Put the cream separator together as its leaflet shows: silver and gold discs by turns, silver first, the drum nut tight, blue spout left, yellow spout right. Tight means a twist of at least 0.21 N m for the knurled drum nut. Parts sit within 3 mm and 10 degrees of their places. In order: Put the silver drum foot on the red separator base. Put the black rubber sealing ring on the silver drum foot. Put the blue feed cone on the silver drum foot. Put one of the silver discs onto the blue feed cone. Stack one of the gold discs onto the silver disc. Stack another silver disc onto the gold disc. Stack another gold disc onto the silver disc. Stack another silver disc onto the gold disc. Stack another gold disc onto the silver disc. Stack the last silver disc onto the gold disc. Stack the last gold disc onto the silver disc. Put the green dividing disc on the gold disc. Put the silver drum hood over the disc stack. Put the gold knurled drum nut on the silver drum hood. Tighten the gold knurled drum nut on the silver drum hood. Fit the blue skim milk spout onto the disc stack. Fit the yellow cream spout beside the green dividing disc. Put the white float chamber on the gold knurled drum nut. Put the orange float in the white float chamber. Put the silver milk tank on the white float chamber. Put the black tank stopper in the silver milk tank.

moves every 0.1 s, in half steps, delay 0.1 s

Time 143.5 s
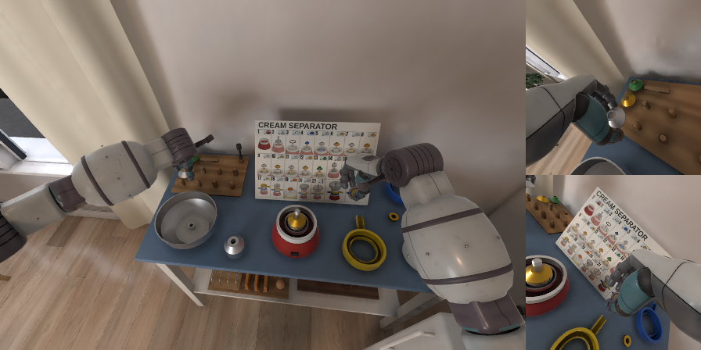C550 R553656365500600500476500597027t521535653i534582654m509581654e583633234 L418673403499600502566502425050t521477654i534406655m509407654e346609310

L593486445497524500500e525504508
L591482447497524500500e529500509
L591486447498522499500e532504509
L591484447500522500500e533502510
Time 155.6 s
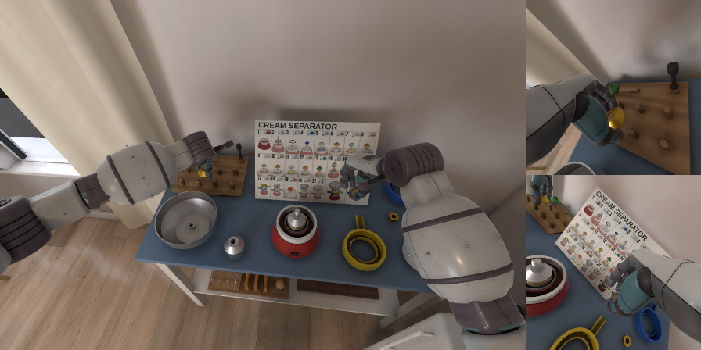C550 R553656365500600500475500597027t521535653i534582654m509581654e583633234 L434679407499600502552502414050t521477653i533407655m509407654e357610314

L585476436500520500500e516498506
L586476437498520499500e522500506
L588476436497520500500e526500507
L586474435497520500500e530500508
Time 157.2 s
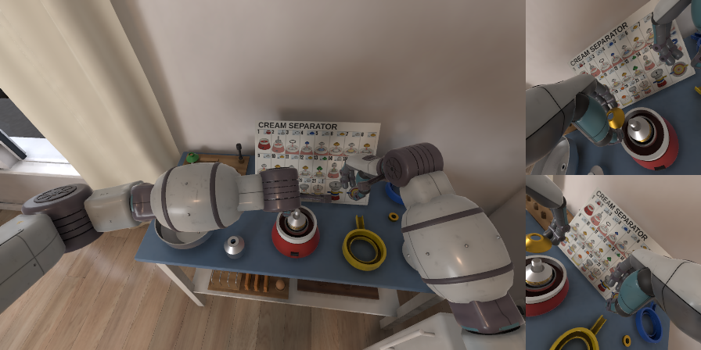C550 R553656365500600500476500597027t521535653i534582654m509581654e583633234 L508658354500600501494501400050t521477653i533407655m509407654e391608320

L519516485
L507508495498502499500
hold
L500500500
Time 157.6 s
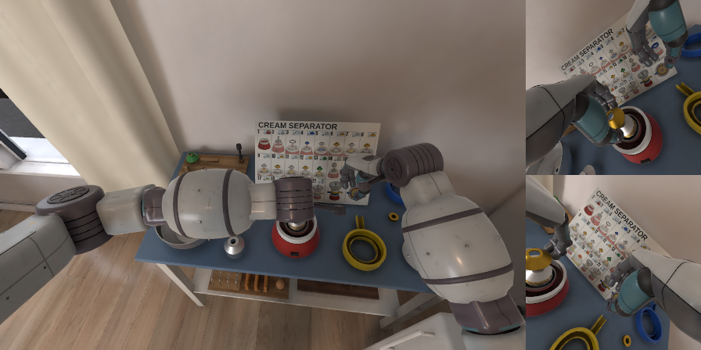C550 R553656365500600500476500597027t521535653i534582654m509581654e583633234 L512660351500600501490501400050t521477653i533407655m509407654e393609319

hold
hold
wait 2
L500502500
L503504500499500502500
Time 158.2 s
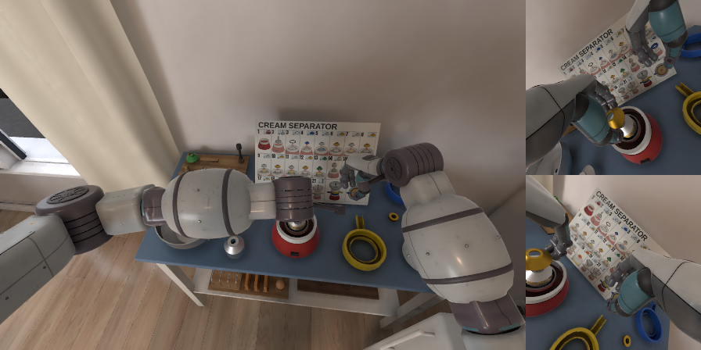C550 R553656365500600500476500597027t521535653i534582654m509581654e583633234 L512660351500600501490501400050t521477653i533407655m509407654e393609319

L503516500
L502528501
L499540502
L499542502e498514493
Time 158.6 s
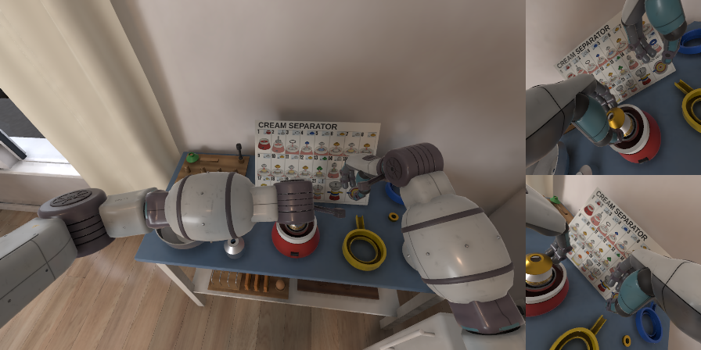C550 R553656365500600500476500597027t521535653i534582654m509581654e583633234 L512665351499600500490500400050t521477653i533407655m509407654e394612318

L498540499
L498534499
L500520500
hold
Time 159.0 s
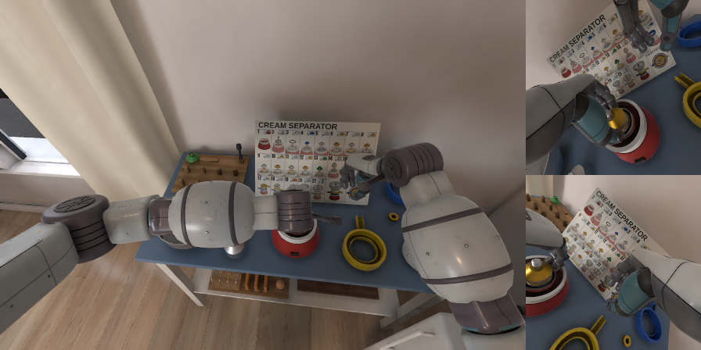C550 R553656365500600500476500597027t521535653i534582654m509581654e583633234 L512672351499600500490500400050t521477653i533407655m509407654e394614316

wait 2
Lt501497500i500502500m500501500
Lt500499500i500501500
Lt500501500i500499500m500499500
hold
Lt500501500i500499500m500499500
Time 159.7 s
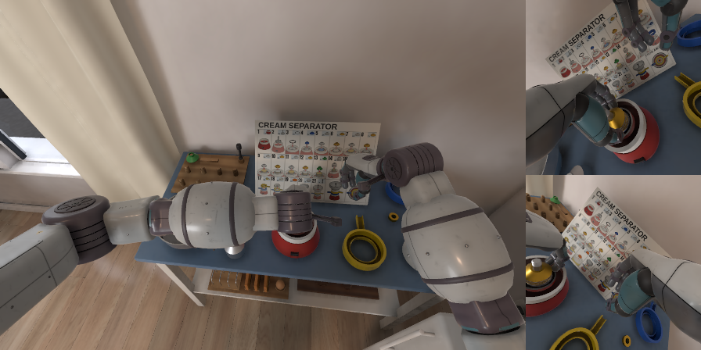C550 R553656365500600500476500597027t521535653i534582654m509581654e583633234 L512672351499600500490500400052t521478653i534406655m509407654e394614316

Lt500501500i500499500m500498500
Lt500503500i500497500m500497500
Lm500497500
hold
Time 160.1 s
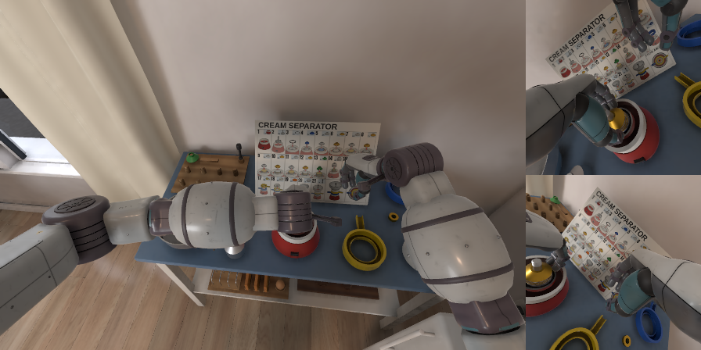C550 R553656365500600500476500597027t521535653i534582654m509581654e583633234 L512672351499600500490500400056t521480653i534404655m509404655e394614316

hold
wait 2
L500484500t500495500i500504500m500504500
L499468502t500492500i500507500m500507500
L488456511500498500500t500489500i500510500m500510500e489478512
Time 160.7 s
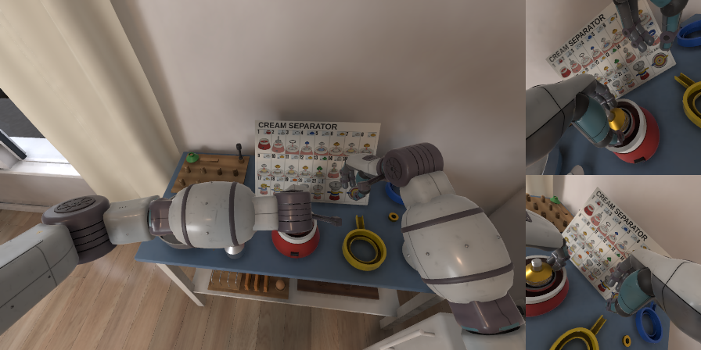C550 R553656365500600500476500597027t521535653i534582654m509581654e583633234 L512670351499600500490500400054t521479653i534405655m509405655e393613317

L475460523t500499500i500501500m500501500e478476516
L453478544500494500500t501493499i500503499m500503499e461482511
L433502561500492500500t500500499i500502500m500502500e448492505
L423510573498490499500t500496500i500504500m500505500e439494503
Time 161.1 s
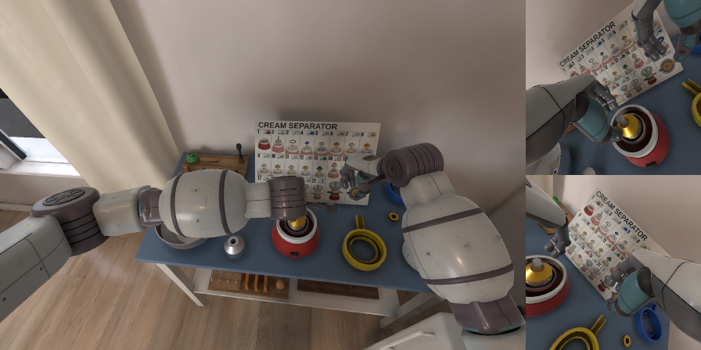C550 R553656365500600500476500597027t521535653i534582654m509581654e583633234 L504664358499600501493501400039t522471653i534411654m509411654e386609319

L420514574498490499500i500504500e441494501
L423514573500490500500t500493499m500503499e445494500
L424512572502492501500t500501500i500501500m500501500e449492498
L424512572502492501500t500499500m500501500e450494496
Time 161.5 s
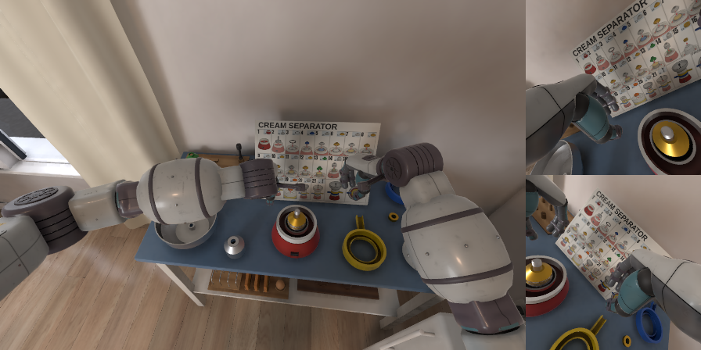C550 R553656365500600500475500597027t521535653i534582654m509581654e583633234 L488667373500600500500500400031t522467653i534416654m509416654e374608319

L421512572501490498500t500492499i499504499m500504499e453494496
L421514572501490498500t500499500i499500500m500501500e456492496
L424512572501490498500t500503501i500499501m500499501e461492496
L423512573500490500500i501498501e466492497
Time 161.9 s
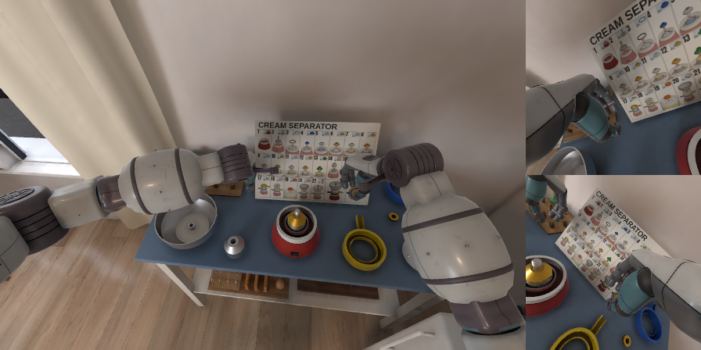C550 R553656365500600500476500597027t521535653i534582654m509581654e583633234 L470670388500600500507500400027t522464652i533417654m509418654e364606318

L421514572502490501500e469492496
L424512572503490500500e471492496
L424510572503492500500e476492497
L421512572500492500500e479494497
